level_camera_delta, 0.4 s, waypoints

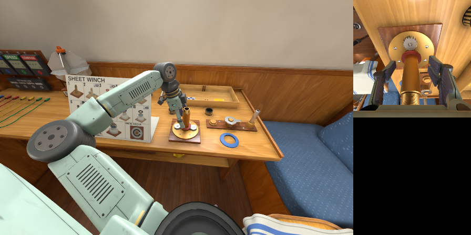R 34 405 432, 33 94 -5, 16 0 99, 77. Base. Camera 1340, 0 67 74, 100 0 0

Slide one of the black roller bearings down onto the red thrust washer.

R464495575514530547500
